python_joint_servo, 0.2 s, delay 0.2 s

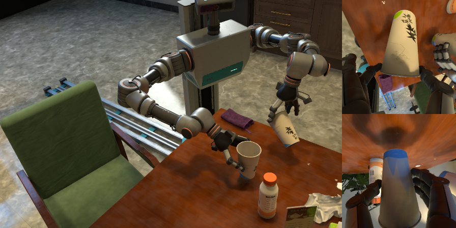R joints 111 60 -117 91 -82 23 92, 721 -302 111, 76 38 -53, -45 89 0, 68, tips 0 -47 145, 23 34 146, 0 39 146, -23 39 147. L joints 104 -3 -88 36 -69 92 -39, 646 -85 176, -3 -29 -96, 17 -95 28, 78, tips 0 52 145, 23 -93 136, 0 -44 147, -23 -91 138. Torso joints 454. Base. Camera 1441 -892 1050, -74 31 -60, 46 88 -11
right.servo_j([1.936, 1.056, -2.046, 1.592, -1.428, 0.401, 1.607])
right.gripper.move(0.068)
right.move_thumb(0.000, -0.047, 0.145)
right.move_index(0.023, 0.034, 0.146)
right.move_middle(0.000, 0.039, 0.146)
right.move_ring(-0.023, 0.039, 0.147)
left.servo_j([1.812, -0.048, -1.528, 0.634, -1.210, 1.612, -0.673])
left.gripper.move(0.078)
left.move_thumb(0.000, 0.052, 0.145)
left.move_index(0.023, -0.093, 0.136)
left.move_middle(0.000, -0.044, 0.147)
left.move_ring(-0.023, -0.091, 0.138)
torso.move(0.454)
base.move(0.000, 0.000, 0.000)

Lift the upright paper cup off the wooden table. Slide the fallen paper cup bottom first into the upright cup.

right.servo_j([1.901, 1.098, -1.982, 1.636, -1.304, 0.439, 1.420])
right.gripper.move(0.063)
right.move_thumb(0.000, -0.044, 0.145)
right.move_index(0.023, 0.033, 0.146)
right.move_middle(0.000, 0.038, 0.146)
right.move_ring(-0.023, 0.037, 0.146)
left.servo_j([1.824, -0.041, -1.437, 0.594, -1.080, 1.684, -0.442])
left.gripper.move(0.062)
left.move_thumb(0.000, 0.047, 0.145)
left.move_index(0.023, -0.090, 0.138)
left.move_middle(0.000, -0.038, 0.146)
